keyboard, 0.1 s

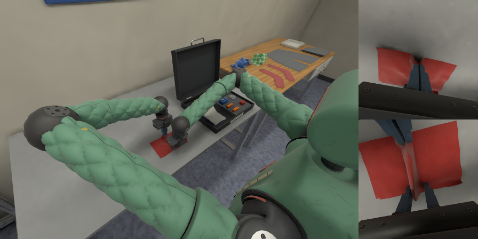R 5 756 566, -11 99 13, 77 0 63, 26. L -58 735 643, 11 99 -13, 77 0 64, 2. Base. Camera 772, 3 69 72, 100 -4 0

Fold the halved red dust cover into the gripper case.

R> d1 x10 L> x2
